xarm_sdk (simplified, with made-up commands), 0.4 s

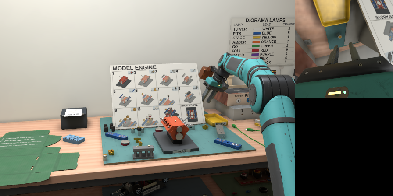R 1029 209 99, 15 45 -88, -57 77 30, 32. Camera -433 289 473, 96 15 -24, 15 -99 -1
arm.set_servo_cartesian([1028.7, 209.3, 99.0, 161.0, 21.7, -150.9])
arm.set_gripper_position(251)

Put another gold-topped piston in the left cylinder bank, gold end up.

arm.set_servo_cartesian([1036.5, 219.0, 61.3, 160.9, 22.0, -151.0])
